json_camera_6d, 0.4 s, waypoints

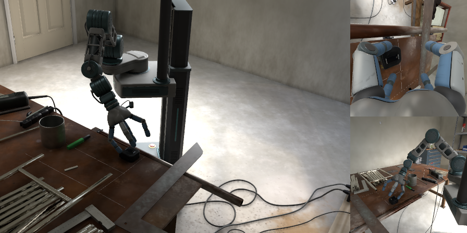R -174 103 1607, 49 87 9, 9 6 -99, 113, tips 0 -66 158, 66 0 158, 0 65 158, -65 0 158. Camera 1002, 7 -86 -50
{"arm": {"position": [-0.174, 0.103, 1.607], "rotation": [0.866, -0.497, 0.048, 0.087, 0.056, -0.995], "gripper": 0.113, "thumb": [0.000, -0.066, 0.158], "index": [0.066, 0.000, 0.158], "middle": [0.000, 0.065, 0.158], "ring": [-0.065, 0.000, 0.158]}}

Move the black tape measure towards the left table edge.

{"arm": {"position": [-0.165, 0.133, 1.617], "rotation": [0.867, -0.495, 0.049, 0.083, 0.046, -0.995], "gripper": 0.095, "thumb": [0.000, -0.056, 0.158], "index": [0.054, 0.000, 0.157], "middle": [0.000, 0.054, 0.157], "ring": [-0.054, 0.000, 0.157]}}
